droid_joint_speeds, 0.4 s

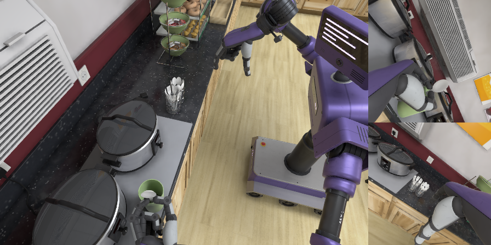R joints 134 2 -67 86 78 -111 81, 677 111 242, 0 2 -100, 100 -2 0, 96, tips 26 -4 219, 27 160 220, 11 76 130, -17 70 116, -38 68 105. L joints 30 69 14 75 141 -45 34, 848 820 151, 46 -86 21, -89 -45 10, 0, tips 30 -63 195, 31 -99 198, 11 -79 110, -17 -76 98, -39 -74 89. Torso joints 173. Camera 660 1050 925, 17 -60 -78, -96 -28 1

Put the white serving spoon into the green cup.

[0.22, 0.17, -0.43, -0.08, 0.22, 0.51, 0.11, 0.53, -0.002, 0.029, 0.002, -0.002, -0.035, 0.000, 0.000, 0.000, 0.000, 0.000, 0.000, 0.000, 0.000, 0.000, 0.000, 0.02, -0.04, 0.03, 0.00, -0.05, -0.02, 0.03, 0.97, -0.003, 0.021, 0.005, -0.003, -0.023, 0.007, 0.000, 0.000, 0.000, 0.004, 0.000, 0.001, 0.000, 0.000, 0.000, -0.003]
